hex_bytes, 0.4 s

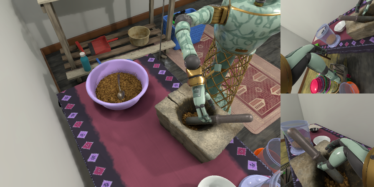R 247 587 360, 60 73 -34, -49 -1 -87, 49, tips 13 9 105, 18 70 106, 4 70 106. L 573 490 467, 0 100 0, 23 0 97, 81, tips 13 10 103, 18 -89 104, 3 -89 105. Camera 770, -2 79 62, 100 3 0

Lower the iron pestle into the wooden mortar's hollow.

99C7FE5A77FF80080165E8008008008008008008008008008088017FF800800801000800800800800800800800800800
